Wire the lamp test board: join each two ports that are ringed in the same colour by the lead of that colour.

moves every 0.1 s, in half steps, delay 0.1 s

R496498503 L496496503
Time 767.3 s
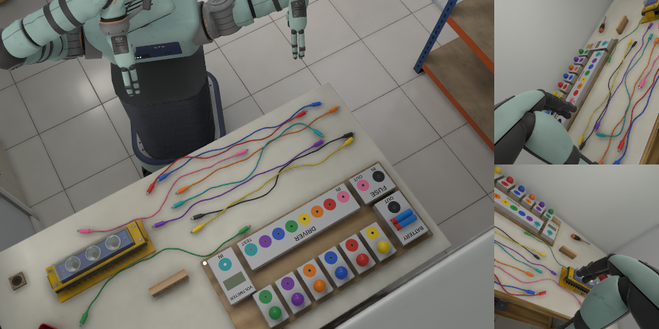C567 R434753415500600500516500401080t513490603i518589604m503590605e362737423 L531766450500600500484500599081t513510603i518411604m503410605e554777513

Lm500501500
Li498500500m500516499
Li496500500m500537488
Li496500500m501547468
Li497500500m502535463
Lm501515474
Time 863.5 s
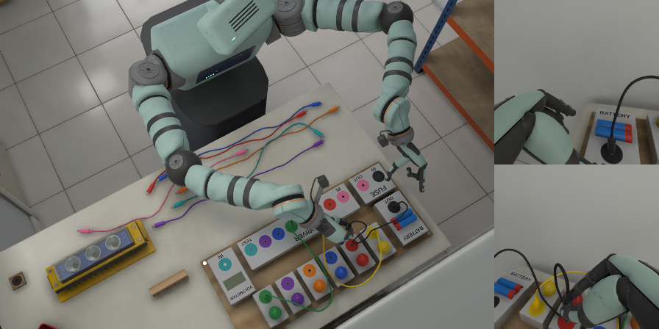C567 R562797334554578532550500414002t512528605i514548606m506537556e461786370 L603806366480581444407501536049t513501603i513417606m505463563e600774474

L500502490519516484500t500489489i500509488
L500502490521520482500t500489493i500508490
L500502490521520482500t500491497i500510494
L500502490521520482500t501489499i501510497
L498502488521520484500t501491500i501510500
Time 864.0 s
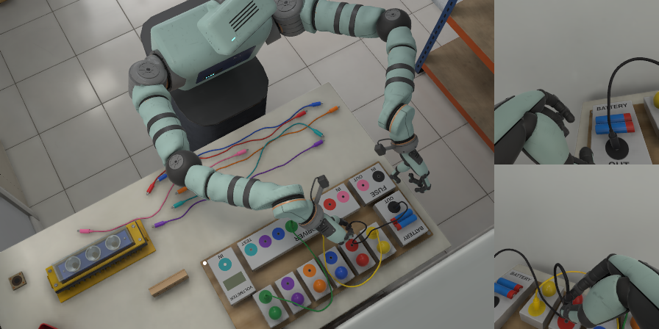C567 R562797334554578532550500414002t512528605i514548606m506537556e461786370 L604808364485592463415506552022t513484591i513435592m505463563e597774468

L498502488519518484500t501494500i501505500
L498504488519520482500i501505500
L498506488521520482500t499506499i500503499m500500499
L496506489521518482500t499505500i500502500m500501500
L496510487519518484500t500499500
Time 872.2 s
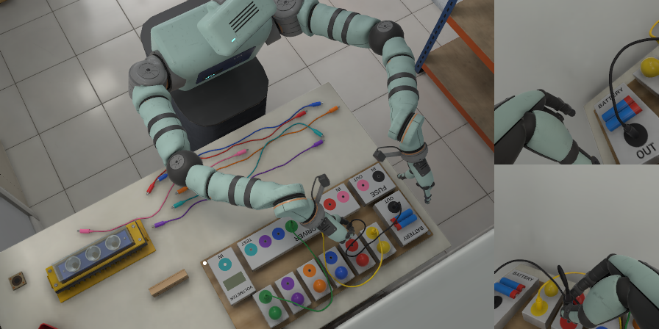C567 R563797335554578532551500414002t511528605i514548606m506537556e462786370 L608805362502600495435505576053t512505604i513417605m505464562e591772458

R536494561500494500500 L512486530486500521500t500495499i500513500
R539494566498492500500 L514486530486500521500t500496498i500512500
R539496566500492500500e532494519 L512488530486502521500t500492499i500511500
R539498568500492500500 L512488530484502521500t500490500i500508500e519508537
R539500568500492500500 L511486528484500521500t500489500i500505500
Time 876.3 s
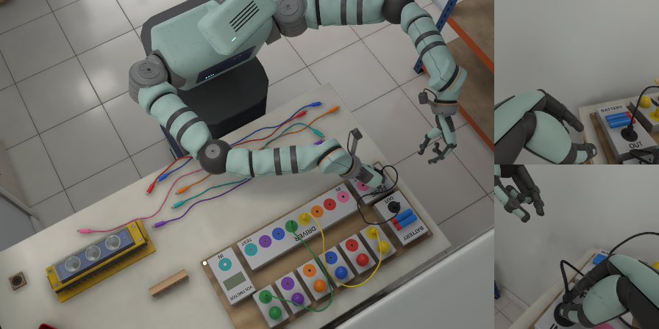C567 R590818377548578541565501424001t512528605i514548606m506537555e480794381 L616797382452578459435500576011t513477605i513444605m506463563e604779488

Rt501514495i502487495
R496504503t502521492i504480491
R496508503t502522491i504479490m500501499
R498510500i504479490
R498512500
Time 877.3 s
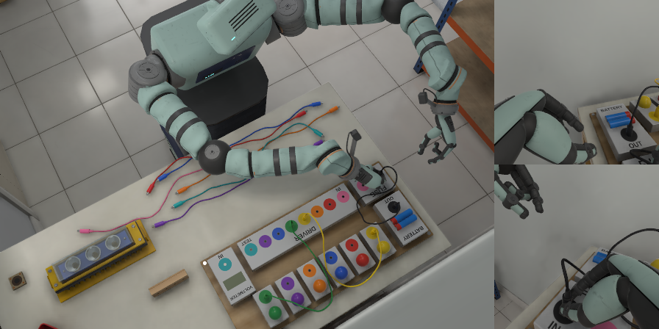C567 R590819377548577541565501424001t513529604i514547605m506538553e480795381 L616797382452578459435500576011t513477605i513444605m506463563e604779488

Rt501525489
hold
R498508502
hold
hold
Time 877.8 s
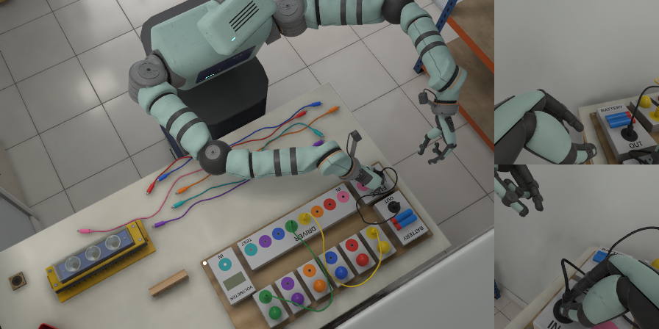C567 R590820377548578541565501424001t513529604i514547605m506538553e480796381 L616797382452578459435500576011t513477605i513444605m506463563e604779488

hold
R498502502 L496494501501500496500
R498498502 L496488503504500491500
R498496500 L497484507508500488500
R498496500t500519492i503481491 L494484511511502484500
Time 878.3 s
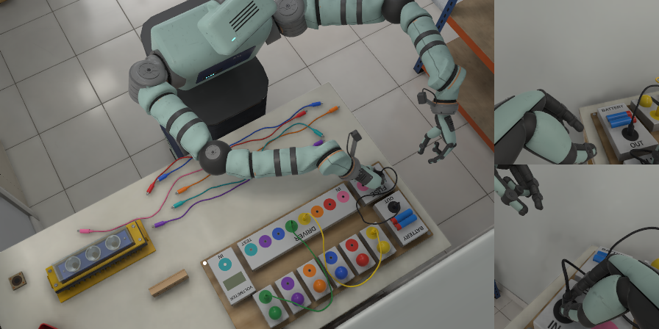C567 R590819377548578541565501424001t512529604i514547605m506538553e480795381 L616796382454580461435501576011t513477605i513444605m506463563e604779488

R496496503t500507498i501493498 L493486516513502481500
R496494503t501500500i500501500 L493486518513502481500
Rt500499500i499501500 L493486520513502481500
R496492501t501499500i500502500 L494488521512502479500
R491488498t501498500i500502500 L494490521512502479500
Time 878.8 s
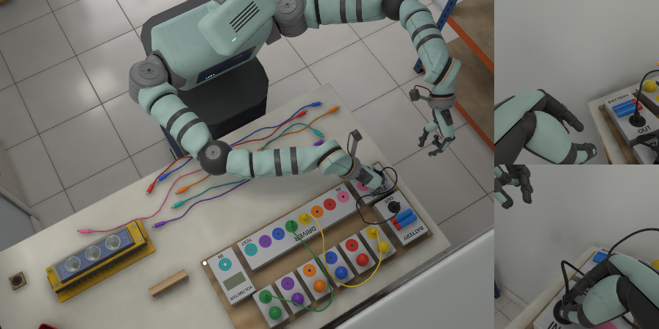C567 R590819377547578541565501424004t512527605i514549606m506538553e480795381 L616794386468590471437503578011t513477605i513444605m506463563e603775489

R487482494t501495499i500506499m500500501e495490497 L494492521513502481500
R482466491i499506500m500501503 L491492520513502481500
R479448488498500502500t500498500m500499504 L492492522513502481500
R482432489495500505500i499502500m500500504 L492492522513502481500
R482424493493500507500m500499506 L494494523513502481500
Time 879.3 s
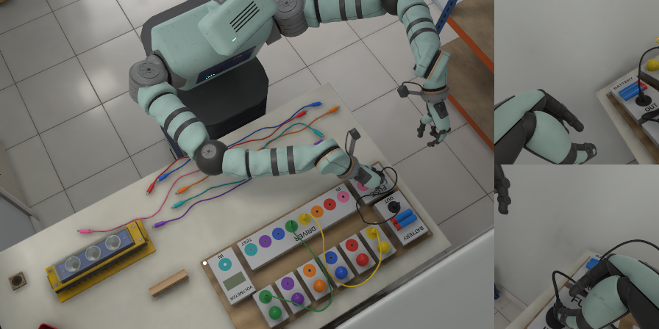C567 R588812375547578541565501424011t513523604i513555606m506538555e478790379 L616792392485597482439505579011t513477605i513444605m506463563e602772491

R465430496490500510500 L494494523513502481500
R440442497484500515500m499499503 L492494522513502481500
R420458494483500517500 L490494522513502481500
R409472494483500517500m500500501 L492494522513500481500
R405478493483500517500m500500501e434466473 L492496524513500481500
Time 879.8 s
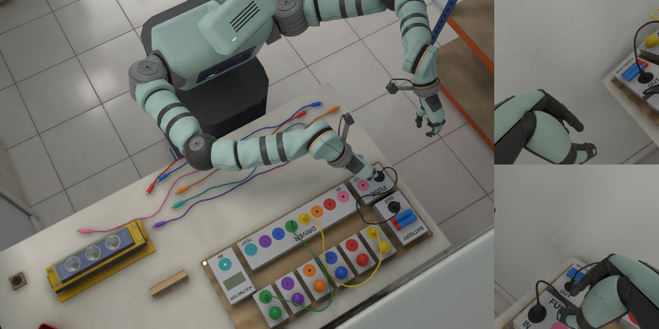C567 R575796372538587531564499423011t513523605i513556605m505537561e471779377 L615792399503600494441506581011t513477605i513444605m506463563e602770493

R403484493483500517500 L492496524513502481500
R401486494485500519500 L494494525513502481500
R401488494485500519500 L494496525512502479500
R401490494483500519500 L492496524512502479500
R401492494483500519500 L492496524513502481500
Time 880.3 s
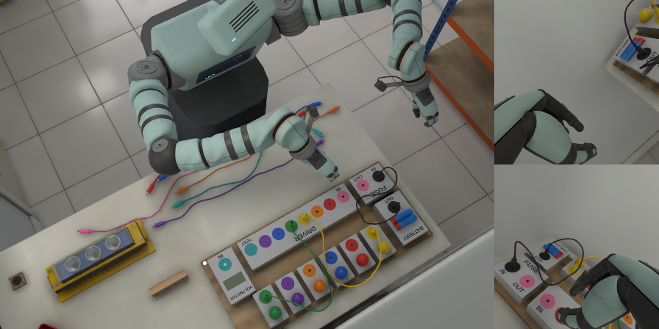C567 R549792370523596516564497423011t513523605i513556605m505537562e451770370 L615791406522597506444508582011t513477605i513444605m506463563e601769495

R401494492485500519500 L494496523513502481500e496490501
R401494492485500519500 L494498523515502481500
R401494494483500519500 L492496524513500481500
R401496494483500519500 L493498526513500481500
R401496494485500517500 L494498525513502481500
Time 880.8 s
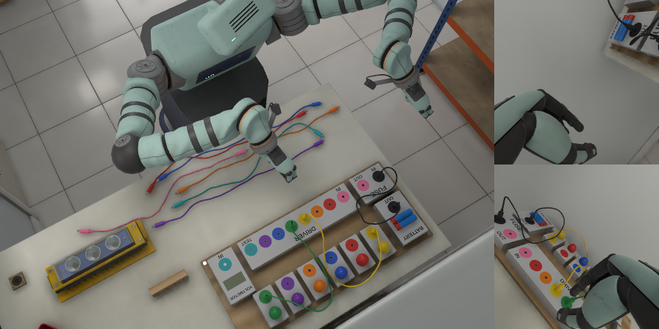C567 R521791367507600499565495424011t513523605i513556605m505537562e431764370 L614791413539590517446508584011t513477605i513444605m506463563e601767497

R401498494485500517500 L494498525513502481500
R401498492483502519500 L493498526513502481500
R405498493485502519500 L494498523513502483500
R428498497488500514500 L495498519510500486500
R453498498494500509500 L496498513506500491500
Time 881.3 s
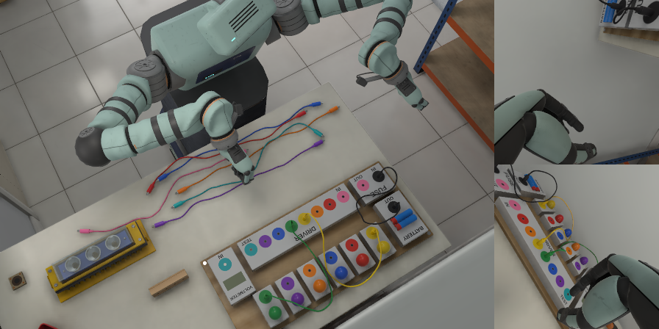C567 R495791364492598484565493424011t513523605i513556605m505537562e411762374 L613791420555580526449506586011t513477605i513444605m506463563e601767499

R475498498
R492498499498500502500 L498498502
hold
hold
hold
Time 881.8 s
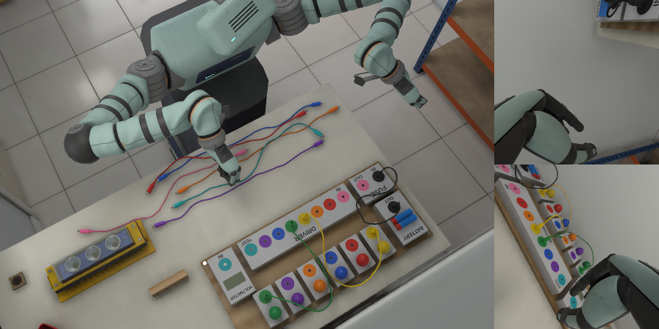C567 R488791364488597480565493425011t513523605i513556605m505537562e406763375 L613791421558576528450506586011t513477605i513444605m506463563e601767499

hold
R498498502 L498496502
R500498502 L500496502
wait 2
R498498502
hold
B498498500
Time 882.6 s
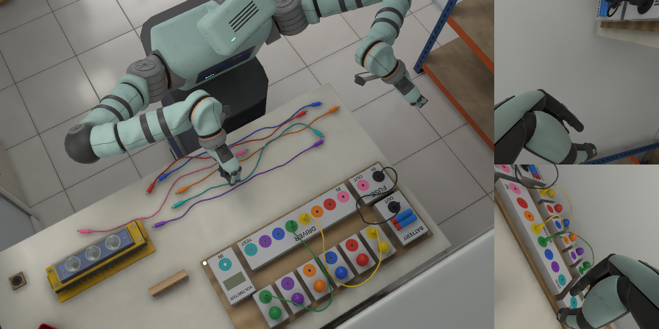C567 R488791364488597480565493425011t513523605i513556605m505537562e406763375 L613791421558577528450506586011t513477605i513444605m506463563e601767499

B493492500
B487483500
B480473501
B473465501
B468459501
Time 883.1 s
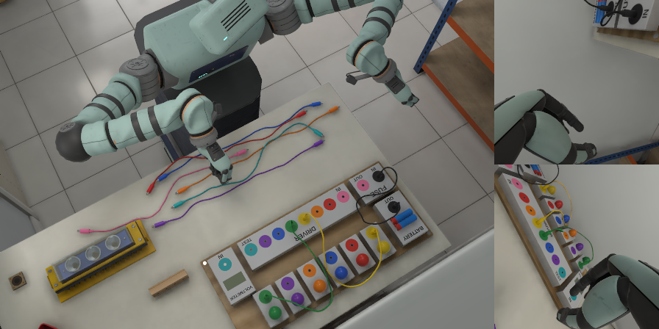C567 R483791365487597480566493425011t513523605i513556605m505537562e397763376 L608792422557577528450506586011t513477605i513444605m506463563e592767501

B465455500
B463452500
B461450501
B461450501
B462452501
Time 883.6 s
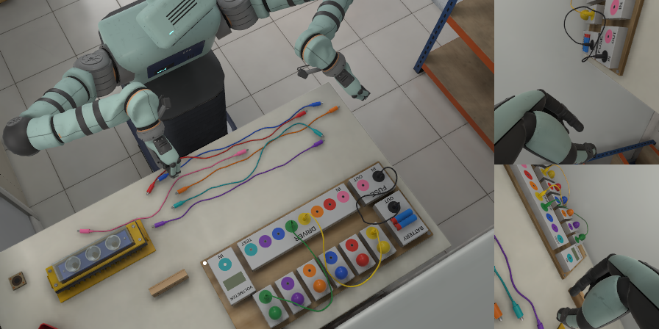C567 R449791369488597480566493425011t513523605i513556605m505537562e366762380 L573791427558577529449506586011t513477605i513444605m506463563e560767505

B465456501
B470461500
B475468500
B481476501
B488484500
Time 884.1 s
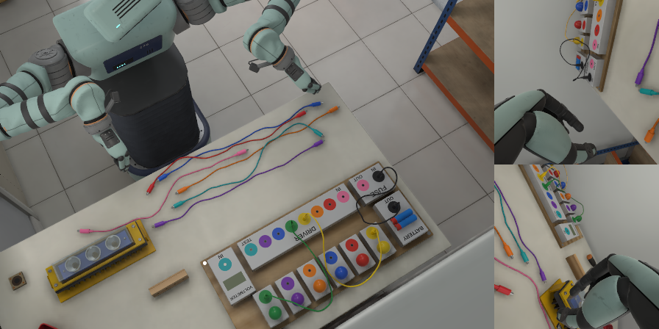C567 R419791373488597480566493425011t513523605i513556605m505537562e337763384 L543790432558576529449506586011t513477605i513444605m506463563e531767509

L505500505 B495493500
hold
hold
hold
hold
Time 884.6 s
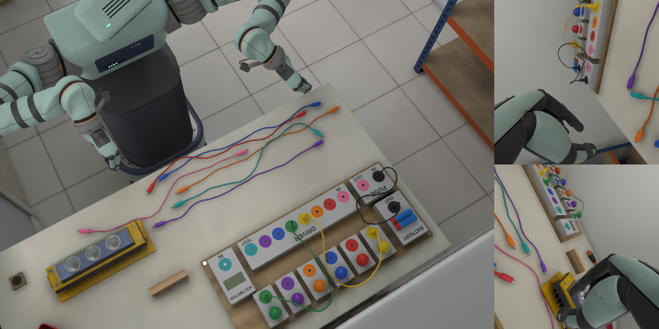C567 R415791374488597480566493425011t513523605i513556605m505537562e332763385 L540791432557577529449506586011t513477605i513444605m506463563e526767510

hold
hold
hold
R502500502494498503500 L498504500
R505502503489494508500 L496512501502500498500
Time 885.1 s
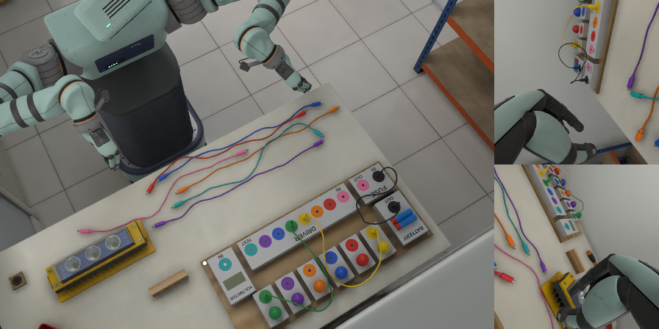C567 R414791374488597480566493425011t513523605i513556605m505537562e332763385 L539791433558577529449506586011t513477605i513444605m506463563e526767510

R515510505484488513500 L496522501503500493500
R525520506479486516500 L494532501504500491500
R532528506475484519500 L494540499505500493500
R536532506473484519500 L496542499505500493500
R538534505473484519500 L494544499504500491500
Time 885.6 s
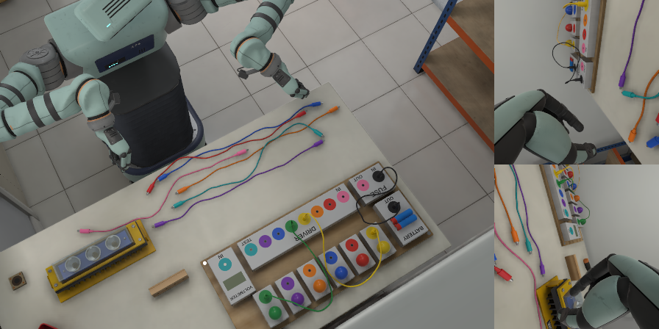C567 R420796374478590462575491434011t513523605i513556605m505537562e341762382 L538799432562572531449506586011t513477605i513444605m506463563e526769509

R538538507473482519500 L492544499504500491500
R536544506473482519500 L492542499504502491500
R534550506475484519500 L494542499504502491500
R527558505477484518500 L494540499504500491500
R521562504479486516500 L496538501505500493500
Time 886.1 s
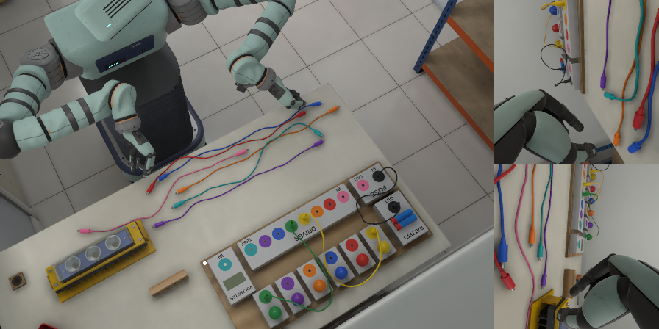C567 R430807374471572437586491450011t513523605i513556605m505537562e358766379 L537812432568565534451507587011t513477605i513444605m506463563e528772504

R511546504486490511500 L496526501503500495500
R503526504493494505500 L496512501502500498500
R497510505 L496504501
R496502503 L496498501
hold
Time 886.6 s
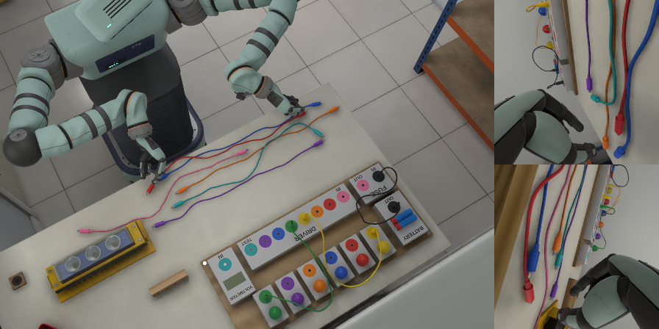C567 R433818375470561427590494458011t513523605i513556605m505537562e365772377 L537818432570562535451506587011t513477605i513444605m506463563e528775501

hold
R498506500 L498504500500494500500
R496518501 L498512500500486498500
R496530501 L500524498500476500500
R496538501 L502534498500470500500
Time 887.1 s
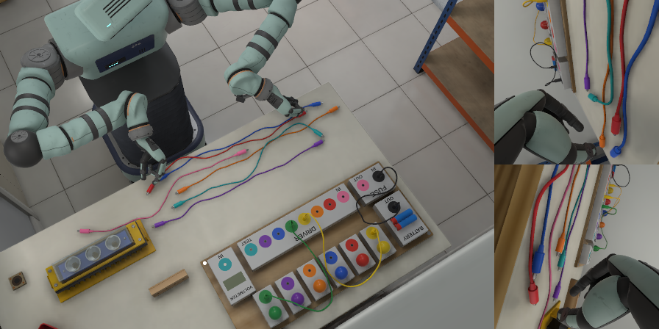C567 R433820375470562427590494458011t513523605i513556605m505537562e366773377 L537820432569562538448506585011t513477605i513444605m506463563e528775498

R498536500500498500500 L500536498500478500500
R498528500 L498534500500490500500
R498520502 L496526503500496500500
R497516505 L496518503
R498510502 L498512502
